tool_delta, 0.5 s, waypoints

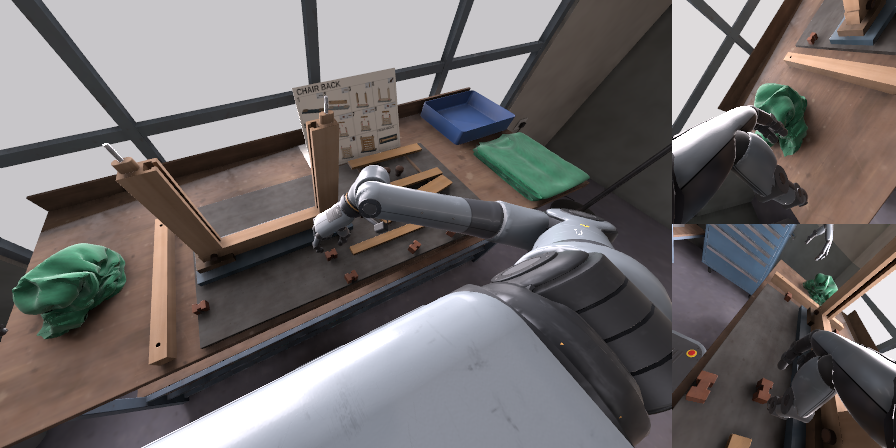R -16 550 315, 0 100 1, -97 0 -23, 26, tips 17 17 124, 26 75 125, 6 43 74, -13 41 66. L -655 459 31, -11 97 -20, 13 -19 -97, 80, tips 17 1 123, 28 -94 125, 6 -95 125, -17 -95 121. Base. Head -24 55. Camera 632, 0 82 57, 100 0 0

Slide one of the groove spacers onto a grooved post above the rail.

R500500390500500500501t500499500i500500500m500500499r500500500 L485521393500500500501t500500500i500500500m500500500r500500500 B500500500
